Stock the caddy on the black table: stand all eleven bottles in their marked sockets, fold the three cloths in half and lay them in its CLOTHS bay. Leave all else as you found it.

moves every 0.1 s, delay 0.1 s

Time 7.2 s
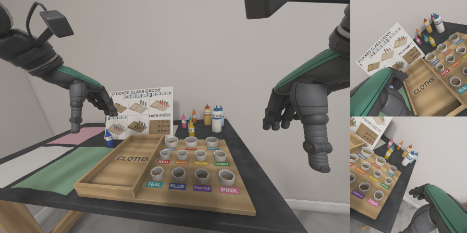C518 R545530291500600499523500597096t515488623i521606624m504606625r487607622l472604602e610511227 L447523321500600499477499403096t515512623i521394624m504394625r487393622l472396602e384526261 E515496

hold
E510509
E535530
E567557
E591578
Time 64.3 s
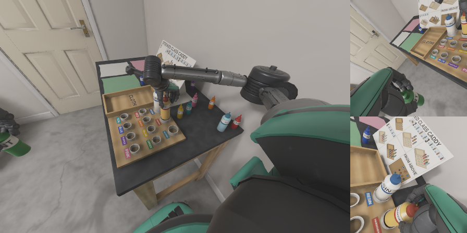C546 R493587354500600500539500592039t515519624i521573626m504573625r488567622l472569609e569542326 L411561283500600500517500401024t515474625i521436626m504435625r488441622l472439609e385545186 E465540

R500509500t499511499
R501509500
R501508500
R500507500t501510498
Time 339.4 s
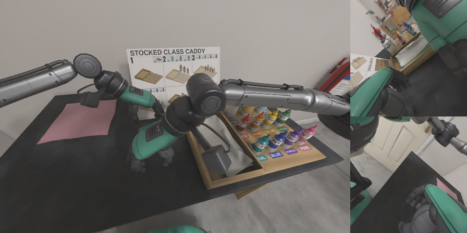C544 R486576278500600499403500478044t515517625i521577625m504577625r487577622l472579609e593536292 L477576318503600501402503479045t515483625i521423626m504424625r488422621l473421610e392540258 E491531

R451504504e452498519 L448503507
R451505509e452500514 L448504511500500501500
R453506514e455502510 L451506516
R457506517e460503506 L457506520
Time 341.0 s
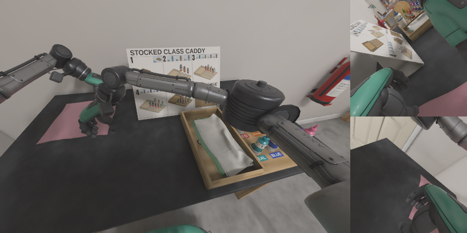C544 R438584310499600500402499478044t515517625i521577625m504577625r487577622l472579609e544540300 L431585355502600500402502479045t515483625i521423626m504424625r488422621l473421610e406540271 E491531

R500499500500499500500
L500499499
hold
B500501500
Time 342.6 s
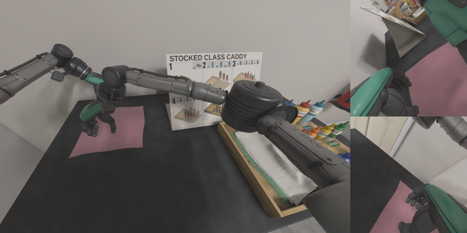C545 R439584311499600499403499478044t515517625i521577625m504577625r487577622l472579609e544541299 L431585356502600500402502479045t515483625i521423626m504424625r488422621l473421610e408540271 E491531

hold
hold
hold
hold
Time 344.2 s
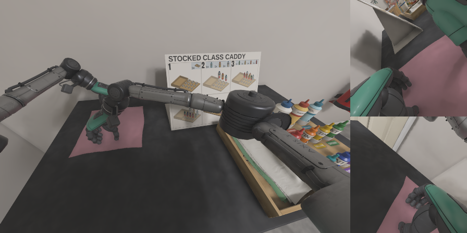C544 R438595311499600499403499478044t515517625i521577625m504577625r487577622l472579609e543546299 L431596356502600500402502479045t515483625i521423626m504424625r488422621l473421610e408545272 E491531

R500502500 L501502500
hold
hold
L500501500
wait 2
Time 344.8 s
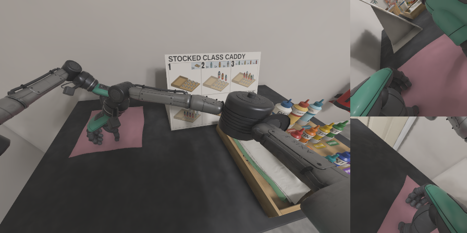C544 R438596311499600500403499478045t515517625i521577625m504577625r487577622l472579609e543547299 L431598356501600500402501479045t515483625i521423626m504424625r488422621l473421610e409546272 E491531

Rt500507500i500495500m500495500r500494500l500494500 Lt500493500i500506500m500506500r500505500l500504500
Rt500512500i500489500m500489500r500488500l500488500 Lt500487500i500512500m500511500r500511500l500510500
Rt500513500i500488500m500488500r500488500l500488500 Lt500487500i500513500m500512500r500512500l500510500
R500502500500500500500t500506499i500498500m500499500r500495500l500496500 Lt501493499i500503500m500501500r500507500l500507500
Rt501514497i500495499m500498499r500496500l500496500 Lt501486497i500506498m500503499r500507500l500508500
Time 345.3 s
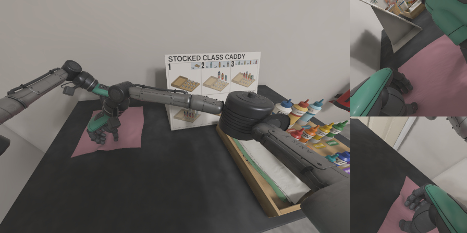C544 R438596311499600500403499478028t515523625i521566625m504566625r487565622l472567609e543547299 L431597356501600500402501479025t515475625i521435626m504435625r488434621l473430610e408546272 E491531

R499502499t501521495i500492498m500496499r500496500l500496500 Lt502481494i500509497m500505498r500506500l500507500
Rt502521495i500491498m500494499 Lt502483495
Rt501513496 Lt501491497
Rt501507497i500496499m500497499r500497500l500497500 Li500502500m500502500r500502500l500502500
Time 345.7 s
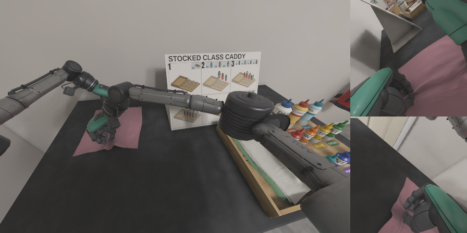C544 R438596311499600500403499478004t516542621i521559624m504562624r487562622l472564609e543547299 L432598356501600500402501479002t517457620i521442623m504439624r488440621l472438610e409546272 E491531

Rt500502499 Lt500498500
Rt500500501i500498500 Lt500499500r500502500l500502500
Rt499498501i500499500r500498500l501499500 Lt499501501i500501500r500502500l500502500
Rt499497502m500500501l501499500 Lt499504502i500500501m500500501
Rt499495502i500501501l500498500 Lt499505502i500499501
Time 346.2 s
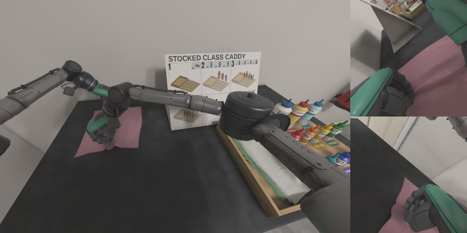C544 R438596311499600500403499478002t516542621i521558624m504560623r487558622l472561609e543547299 L431598356502600500402502479002t516458621i521443624m504440624r488443621l472441610e409546272 E491531

Rt499495502m500501501r500499500 L500500500t499505502r500502500l500502500
Rm500500501r500498500l500498500 Lt499509502i500494501m500497501r500493500l500494500
Rt500497501 Li500493501r500493500l501494500
Rt500497501i500502501 Lt500505501i500493501m500497501l500494500
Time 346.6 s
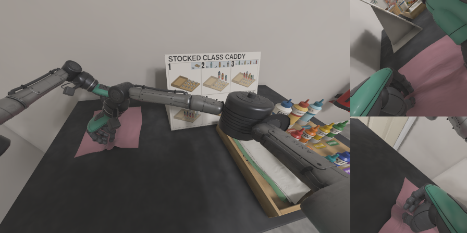C544 R438596311499600500403499478007t515537623i521558624m504560625r487556622l472558609e543547299 L431598356502600500402502479011t515466624i521440625m504439625r488440621l472438610e409546272 E491531

Rl500499500 Lm499497501
Lt500503501
R500500500r500499500 L500500500
Rt500501500i500501500m500499500 Lt500497500i500502500m500504500r500504500l500505500
Rt501507498i500497499m500498499 Lt500495500i500505500m500505500r500505500l500506500
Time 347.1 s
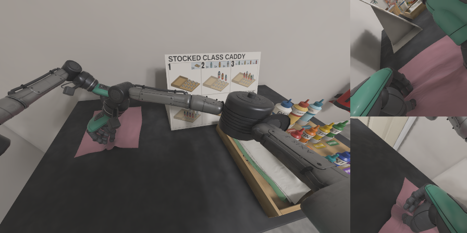C544 R438596311499600500403499478009t515536624i521558625m504560625r487555622l472557609e543547299 L431597356502600500402502479018t515469624i521435625m503437626r488437621l472435610e409546272 E491531

Rt501513496i500494498m500496499 Lt500495500m500506500r500505500l500507499
Rt501513495i499493498m500496499 Lt500495500i500505500m500506499r500505500l500507499
Rr500499500l500499500 Lt500495500i500505500m501507499r500505500l500506500
Rt501509497m500498499 Lt500495500i500505500m501506500r500505500l501505500
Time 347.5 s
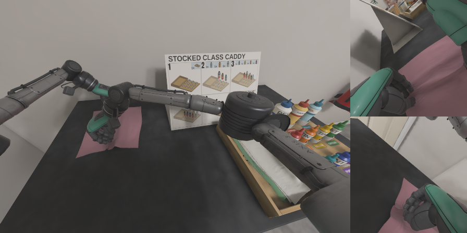C544 R438596311499600500403499478000t516543622i521556624m504556624r487555622l472557609e543547299 L431597356502600500402502479006t515463625i521441626m504444625r488444622l472444609e409546272 E491531

Ri500493498l500499500 Lt500494500i500506500m500505500r500505500l501505500
Rr500499500l500499500 Lt500493500i500507500m500505500r500505500l500505500
Rt501509497m500498500l500499500 Lt500492499i500508499m500506499r500505500l500503500
Rr500499500l500499500 Lt500495498i500507498m500504499r500504500
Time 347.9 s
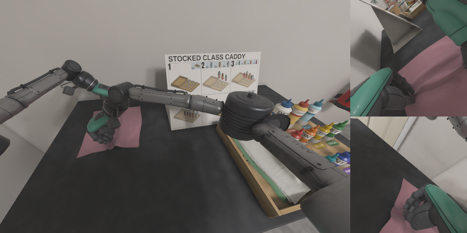C544 R438596311499600500403499478000t515543622i521557625m504556624r487554622l472556609e543547299 L431597356502600500402502479000t515461626i521446627m504448627r488450622l472450609e409546272 E491531

Rt501510496i500492497l500499500 Lt501487496i499508497m500505497
Rm500497499r500498500l500499500 Lt502479493i499509496m501507496
Lt503474491i499511496m501507496
hold
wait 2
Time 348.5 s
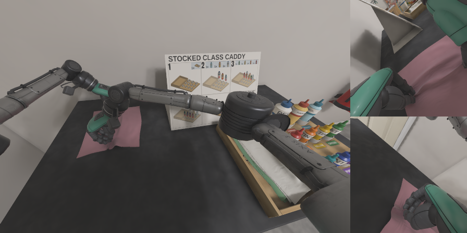C544 R438596311499600500403499478000t515544622i522556625m504555624r487552622l472554609e543547299 L431597356502600501402502479000t515461626i523448626m504449626r488453622l472451609e409546272 E491531

R500498500 L500499500
R500495500 L500497500
R500492500 L500494500
R500491500 L500491500
R500490500 L500489499
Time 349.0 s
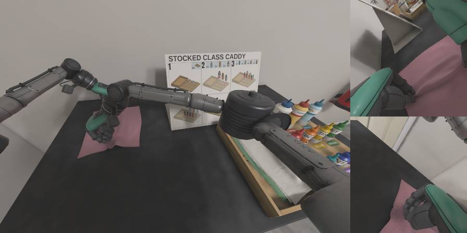C544 R438594311499600500403499478000t515544622i522556625m504555624r487552622l472554609e543546299 L431596356502600500402502479000t515461626i523448626m504449626r488453622l472451609e409545272 E491531

R500489500 L500489499
R500489500 L500490500
R500491500 L500491500
R500494499 L501494500
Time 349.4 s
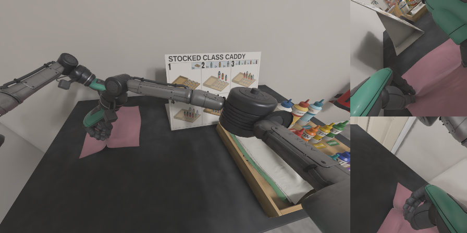C544 R438589311499600500403499478000t515544622i522556625m504555624r487552622l472554609e543544299 L431591356502600500402502479000t515461626i523448626m504449626r488453622l472451609e408544272 E491531

L500497500
R500499500
hold
hold
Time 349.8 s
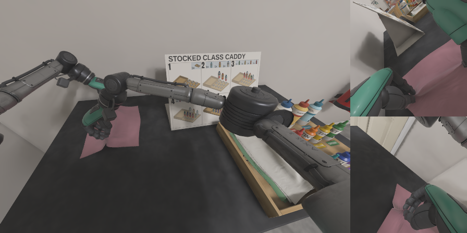C544 R438588311499600500403499478000t515544622i522556625m504555624r487552622l472554609e543544299 L431590356502600500402502479000t515461626i523448626m504449626r488453622l472451609e408543272 E491531

hold
R498503499 L501501499
R496507499 L501502499
R495509500 L500503500
R496509500 L499503500
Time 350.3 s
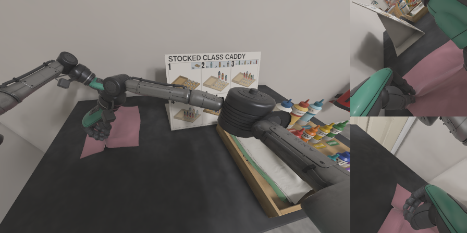C544 R437590311499600500403499478000t515544622i522556625m504555624r487552622l472554609e542545299 L432591356501600500402502479000t515461626i523448626m504449626r488453622l472451609e408543272 E491531

R497510500 L500503500
R497509500 L500503500
R498507499
R499505499 L500502499
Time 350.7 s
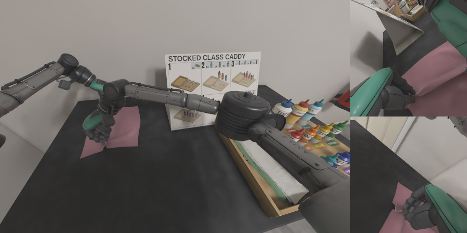C544 R435594311499600500403499478000t515544622i522556625m504555624r487552622l472554609e540547298 L431592356502600500402502479000t515461626i523448626m504449626r488453622l472451609e408544272 E491531

R500503499
hold
L500499500
hold
hold
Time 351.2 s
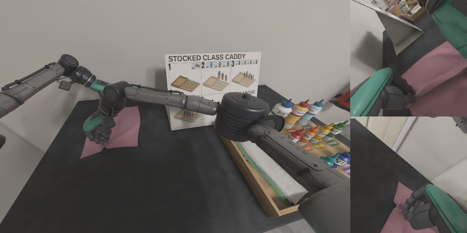C544 R435595310499600500403499478000t515544622i522556625m504555624r487552622l472554609e540547298 L431593356502600500402502479000t515461626i523448626m504449626r488453622l472451609e408544272 E491531

R503500501
R505500501
R507500501
R507499501
R507499501e507497502
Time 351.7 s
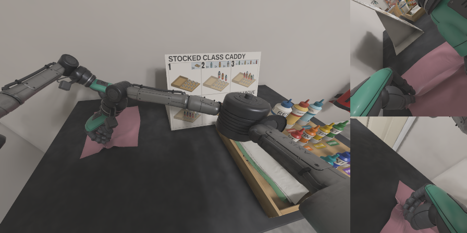C544 R437595311499600500403499478000t515544622i522556625m504555624r487552622l472554609e542548299 L431593356502600500402502479000t515461626i523448626m504449626r488453622l472451609e408544272 E491531

R507500501e507497502
R507500501
R506499501
R504499500
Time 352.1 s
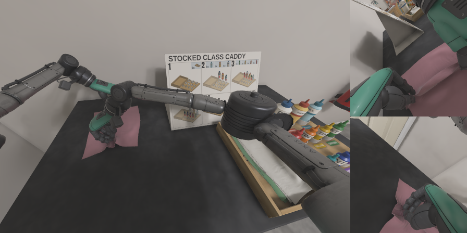C544 R440595312499600500403499478000t515544622i522556625m504555624r487552622l472554609e545547299 L431593356502600500402502479000t515461626i523448626m504449626r488453622l472451609e408544272 E491531

hold
R500500500
hold
R500500500500500499500
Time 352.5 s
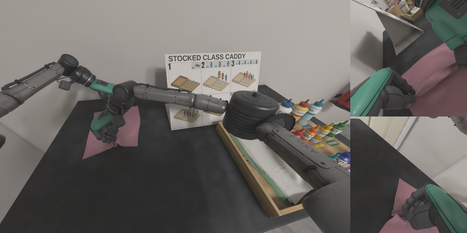C544 R441595312499600500403499478000t515544622i522556625m504555624r487552622l472554609e546547299 L431592356502600500402502479000t515461626i523448626m504449626r488453622l472451609e408544272 E491531

R499500500501500495500
R498500499502500491500
R498500499502500490500
R499501499502500492500
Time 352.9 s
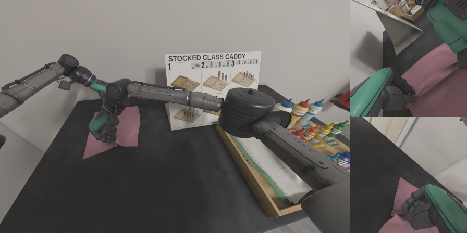C544 R440596312508600501403508478000t515544622i522556625m504555624r487552622l472554609e542545299 L431592356501600500402502479000t515461626i523448626m504449626r488453622l472451609e408544272 E491531

R500500500
R501500500501500498500
hold
R500500500500500500500
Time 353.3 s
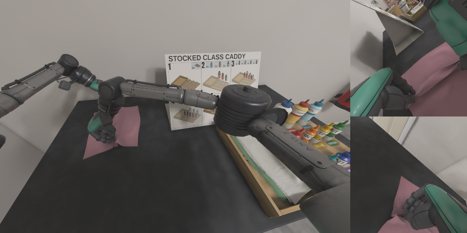C544 R441596312514599503403514478000t515544622i522556625m504555624r487552622l472554609e538543299 L431592356501600500402502479000t515461626i523448626m504449626r488453622l472451609e408544272 E491531

hold
R499500500t501501499i499498499m500503500r500506500l499505501
R497500499t500486502i499510501m500512501r500514501l499515501
R496500499t500476503i499516501m500514501r500517500l500519500
R495499499t500477502i500519501m500513501r500517499
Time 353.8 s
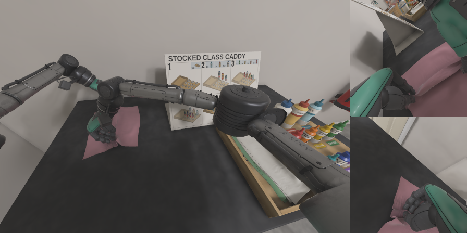C544 R440596312513599503403514478009t515537623i521559624m504562625r487561623l471565610e538543298 L431592356501600500402502479000t515461626i523448626m504449626r488453622l472451609e408544272 E491531

R495500499t500487501i500518501m500513501l501509499
R496500499t500495500i500515500m500511500 L500500500
R496500498i500513500m500509500
R495500498m501506501
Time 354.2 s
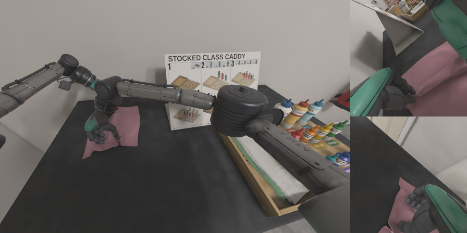C544 R438595311513599503403514478041t515519624i520575624m504575625r487575621l472577609e536543298 L431592356501600500402502479000t515461626i523448626m504449626r488453622l472451609e408544272 E491531

R495500498i501507501
R496500499
Rt500505499i501501500m500501500r500498500l500499500
R498501499t501511498i500496500m499498499
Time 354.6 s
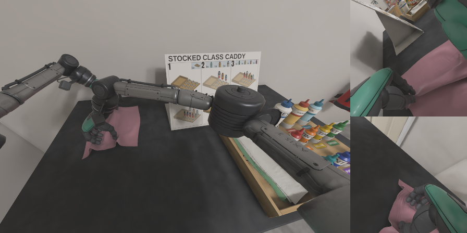C544 R437595311513599503403514478045t515519624i521579625m505578625r487575621l472577609e534542298 L431593356501600500402502479000t515461626i523448626m504449626r488453622l472451609e408544272 E491531

Rt501516497i500492500m499496499
R499500499t501513498i500493500m500496500l500499500
Rt499490502i500499501m500499501r500503500l500501500
hold
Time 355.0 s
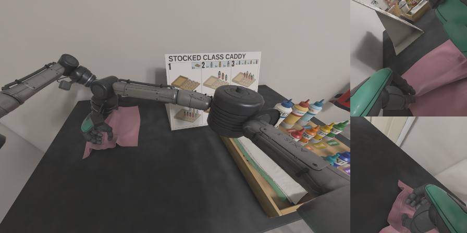C544 R436595311513599503403514478024t516534622i521572625m504574625r487573621l472576609e534543297 L431593356502600500402502479000t515461626i523448626m504449626r488453622l472451609e408544272 E491531

Rr501504500
Rt500495500i500503500
hold
Rr500502501
Rt500497500i500505500m500503500r500505501l500503500
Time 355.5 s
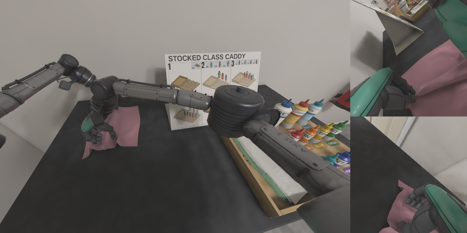C544 R436595311513599503403514478040t515519624i521574625m504575625r488576621l472577609e534542297 L431593356501600500402502479000t515461626i523448626m504449626r488453622l472451609e408544272 E491531

R498500499t500491500i500512500m500509500r500511500l501506500
R497500499t500490500i500515499m500510500r500514500l501507500
R496500499i500515499m500508500r500508500
R496501499i501512499m500505500r500501500
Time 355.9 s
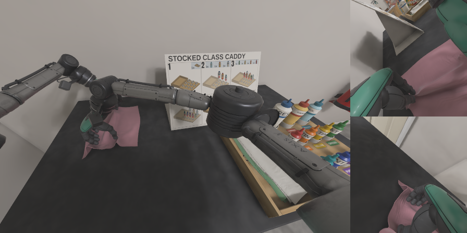C544 R435595311513599503403514478058t515510624i521584625m504583625r488588622l473584609e533542297 L431592356501600500402502479000t515461626i523448626m504449626r488453622l472451609e408544272 E491531

R496501499m500504500r500498500l500502500
R497501499i501505500
R497500499l500502500
Ri501502500l500502500
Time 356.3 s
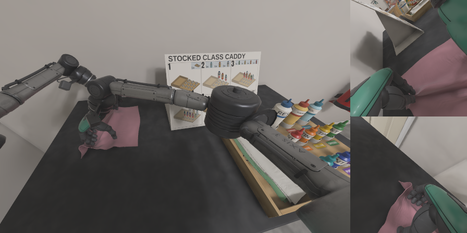C544 R434595310513599503403513478064t515508624i521590625m504586625r488586622l473586609e532542297 L431593356501600500402502479000t515461626i523448626m504449626r488453622l472451609e408544272 E491531

Ri501501500l500501500
Ri500500501
Ri500499501
Ri500498501m500501501
Ri500498500
Ri500497500
hold
R500501500i500497500m501500500
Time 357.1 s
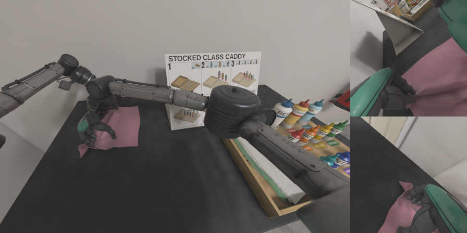C544 R434594310513599503403513478063t515508624i521587626m504586626r488586622l473588609e532542297 L431593356502600500402502479000t515461626i523448626m504449626r488453622l472451609e408544272 E491531

hold
R501502500499500502500
R502503500499500506500i500498500
R502504500498500508500m499500500
R502504500498500507500e514508502
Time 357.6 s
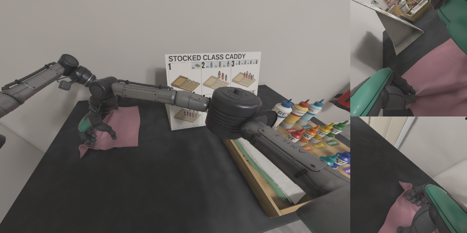C544 R434595310509600502403509478062t515508624i521585625m505585625r488586622l473588609e534544297 L431593356502600500402502479000t515461626i523448626m504449626r488453622l472451609e408544272 E491531

R502503500499500506500r499500500e511505502
R501503500499500505500
R501502500499500503500m500501500
Ri501500500
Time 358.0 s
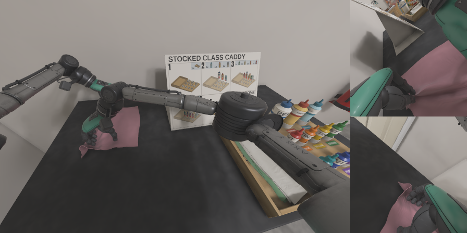C544 R434596310499600500402499478061t515508624i521584625m504585625r487586622l473588609e539547298 L431593356502600500402502479000t515461626i523448626m504449626r488453622l472451609e408544272 E491531

hold
Rr501500500
R500501500t500501500i500499500l500499500
Rt500507500i500494500m500494500r500494500l500494500
R501501501t500512500i500488500m500488500r500488500l500489500
R502501501t500512500i500488500m500488500r500488500l500489500
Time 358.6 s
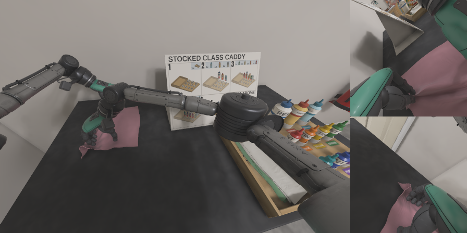C544 R434596310498600500402498478059t515509624i521583625m504584625r488584622l473585609e539547298 L431593356501600500402502479000t515461626i523448626m504449626r488453622l472451609e408544272 E491531

R503501501t500511500i499488500m500488500r500488500l500489500
R504502501t500510500i499488500m500489500r500489500l500489500
R504502501t500511500i500493500m500495500r500494500l500495500
R503502501t500507500i500496499m500498500r500495500l500496500
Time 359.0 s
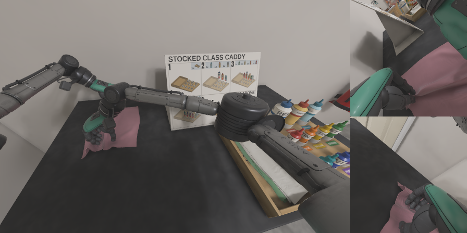C544 R435596311498600500403498478034t515520625i521571626m504568625r487568622l473570609e540547298 L431593356502600500402502479000t515461626i523448626m504449626r488453622l472451609e408544272 E491531

R504502501t501506498i500491498m500497499r500494500l500493500
R504502501t501512496i500487497m501494498r500493500l500493500
R503501501t502515495i500488497m501494498
R503501501t501511497m500496499l500498500
